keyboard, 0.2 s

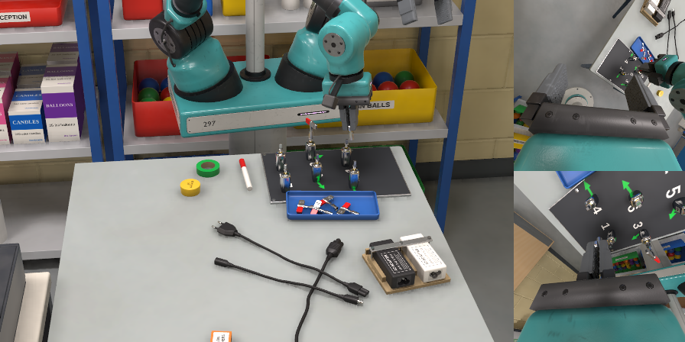R 193 873 1580, 12 99 -5, -96 13 24, 6. L 367 709 1750, 15 81 -57, -83 -21 -51, 94. Camera 1006, 0 53 85, 100 0 0

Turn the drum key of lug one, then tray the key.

R> a1 f6 s43 k1 e11 l10 x6
